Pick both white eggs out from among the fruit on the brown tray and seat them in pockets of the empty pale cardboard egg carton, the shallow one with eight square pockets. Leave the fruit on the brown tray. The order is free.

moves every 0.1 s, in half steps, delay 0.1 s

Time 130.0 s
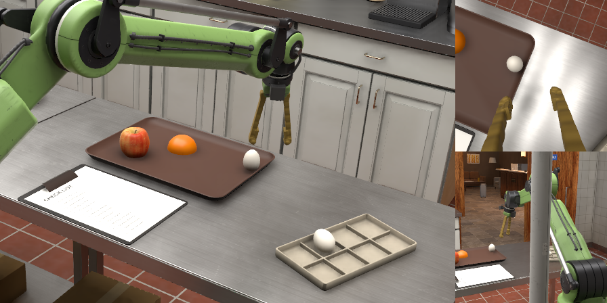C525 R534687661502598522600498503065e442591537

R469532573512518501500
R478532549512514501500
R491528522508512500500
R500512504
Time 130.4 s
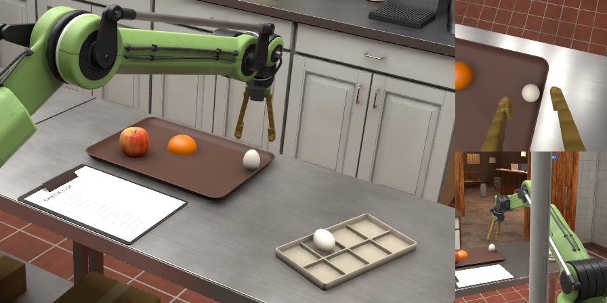C525 R527694677504596529599499489065e440598544

R500502500
R500498498502500500500
hold
hold
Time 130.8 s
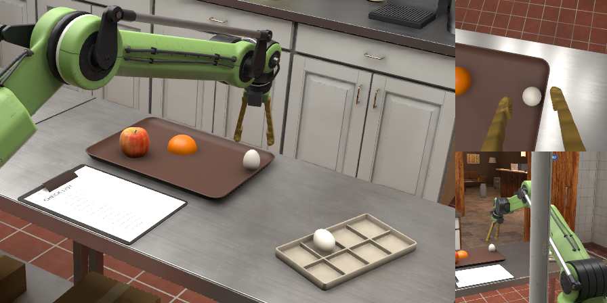C525 R527696678505595531599500486065e440598544

R500510500
R498524500
R498536502
R498542502
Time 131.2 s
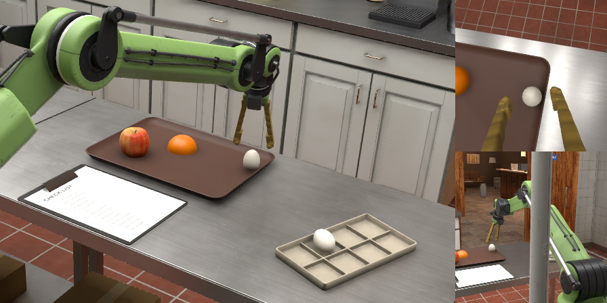C525 R527699678505595531599500486065e440599544

R498542500
R498532500
R500520500
R500510500
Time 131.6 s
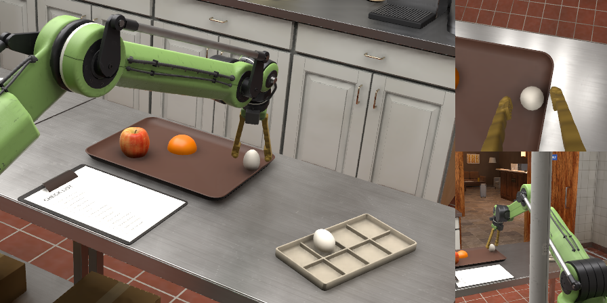C525 R527708678505595531599500486065e441603546

R500504498
hold
R500496500500500500473
R500496500
